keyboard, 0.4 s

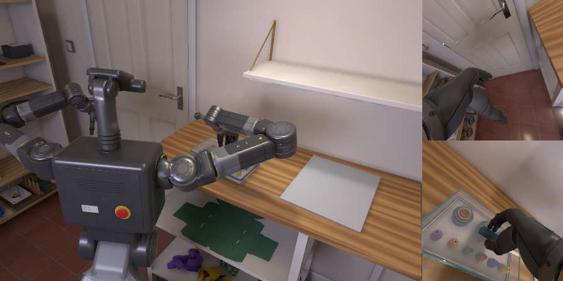R 80 675 1145, 2 100 -1, 59 0 81, 27, tips 15 25 124, 24 67 126, 7 67 125, -10 42 57, -22 41 52. L -507 622 1227, 0 100 0, -12 0 -99, 96, tips 15 12 123, 21 -106 124, 4 -106 125, -13 -107 122, -28 -104 102. Base. Camera 758, 1 49 87, 100 -2 0

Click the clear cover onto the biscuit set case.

R> d10 r34 s10 z48 thumb 0 -19 0 index -1 20 0 middle 0 20 0 ring 0 0 3 little -1 0 3
